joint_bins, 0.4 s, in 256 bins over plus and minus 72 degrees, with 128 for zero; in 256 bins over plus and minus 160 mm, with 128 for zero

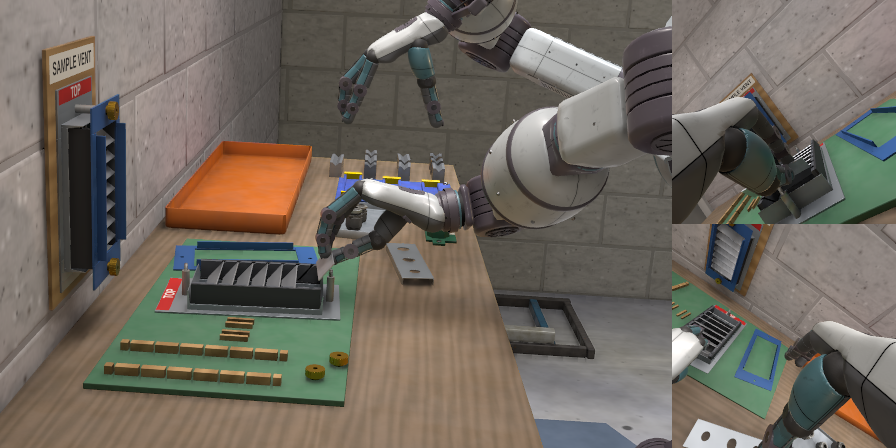R joints 146 34 -79 112 77 -96 75, 700 -16 258, 0 0 -100, 100 0 0, 119, tips 21 -14 152, 30 130 154, 6 130 155. L joints -21 135 44 131 8 -78 115, 782 175 83, 68 11 -72, -73 -2 -69, 0, tips 21 -48 153, 30 -66 154, 6 -67 154. Torso joints 269. Base. Camera 757 1595 512, 1 -96 -26, -100 -3 5

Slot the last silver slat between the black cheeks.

128 128 128 128 128 128 128 255 128 128 128 128 128 128 128 128 128 127 129 128 128 127 125 129 1 128 128 128 128 128 128 128 128 128 128 128 128 128
